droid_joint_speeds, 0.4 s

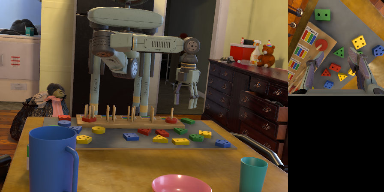R joints 30 111 -79 112 -67 92 -44, 600 218 130, -1 0 -100, 78 62 0, 71. Torso joints 560. Base. Camera 2036 -239 451, -96 19 -20, 17 98 8

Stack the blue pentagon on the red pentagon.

[-0.51, -0.11, -0.36, -0.80, -0.21, -0.02, -0.13, 0.41, 0.000, 0.000, 0.000, 0.000]
